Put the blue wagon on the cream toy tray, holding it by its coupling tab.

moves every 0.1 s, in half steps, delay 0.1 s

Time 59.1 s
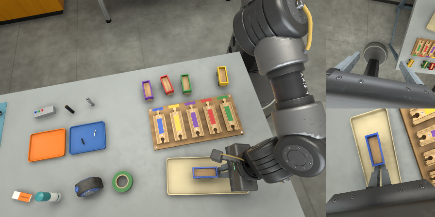C566 R530665270469595500500500600007e545576326 L620595327500600500400500494110e666493364

R500514500
R501510502
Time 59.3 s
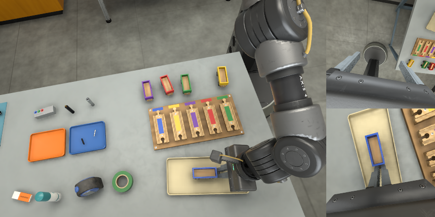C566 R530668270469595500500500600007e546578326 L620595326500600500400500494110e666493364

R500504500
hold
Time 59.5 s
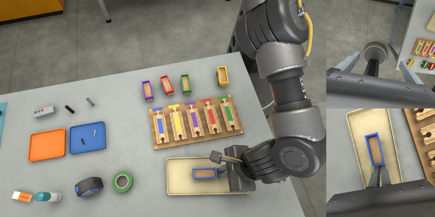C566 R530669270469595500500500600007e547579326 L620595327500600500400500494110e666493364

R500502500
hold
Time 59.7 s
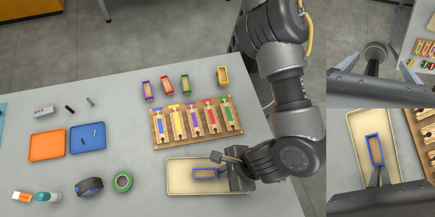C566 R530669270469595500500500600007e547580326 L620595327500600500400500494110e666493364

hold
hold
